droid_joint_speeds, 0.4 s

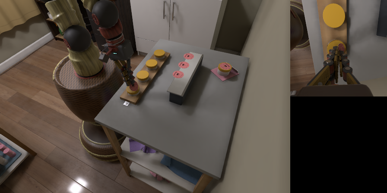R joints 38 -27 32 123 4 43 -109, 322 -213 91, 17 -7 -98, 91 -37 18, 0. Torso joints 32. Base. Camera 476 -729 601, -12 64 -76, 99 10 -7

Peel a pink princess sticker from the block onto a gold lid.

[-0.06, 0.23, -0.01, -0.14, -0.13, 0.25, 0.15, 1.00, 0.000, 0.000, 0.000, 0.000]
